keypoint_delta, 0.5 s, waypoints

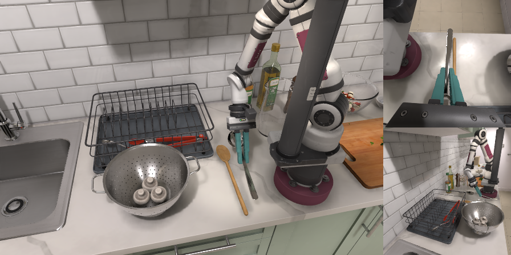R 154 606 590, 8 87 -49, -99 2 -12, 9. Camera 1600, -1 63 78, 100 1 0

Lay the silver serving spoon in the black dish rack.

R453410544418503504440502529
